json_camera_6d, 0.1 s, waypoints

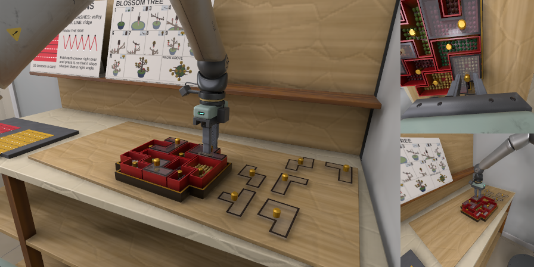R 28 35 721, -1 94 33, 49 -28 82, 27. Base. Camera 346, 1 -94 -33
{"arm": {"position": [0.028, 0.035, 0.721], "rotation": [-0.871, -0.176, 0.459, 0.491, -0.284, 0.824], "gripper": 0.027}, "base": [0.000, 0.000, 0.000]}

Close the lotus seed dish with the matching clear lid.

{"arm": {"position": [0.028, 0.035, 0.721], "rotation": [-0.866, -0.177, 0.467, 0.499, -0.284, 0.819], "gripper": 0.026}, "base": [0.000, -0.001, 0.000]}
